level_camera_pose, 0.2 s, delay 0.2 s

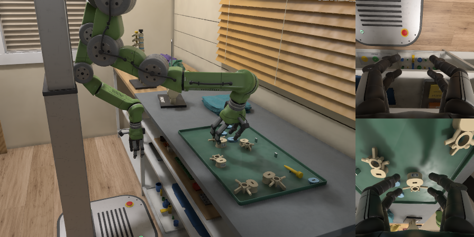R 193 511 1047, -14 95 29, -90 0 -44, 59, tips 18 -38 147, 18 37 146, -18 37 147, -18 -37 146. L -207 788 1403, 0 100 0, -35 0 94, 59, tips 18 38 146, 18 -38 147, -18 -38 146, -18 38 147. Base. Camera 1320, 1 39 92, 100 -2 0
R548628512486595529410500456059t500500500i500500500m500500500r500500500 L448697601500600500465500594059t500500500i500500500m500500500r500500500 B500500500

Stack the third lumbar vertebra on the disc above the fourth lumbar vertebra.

Rr500501500 L448697601500600500465500594060i500499500
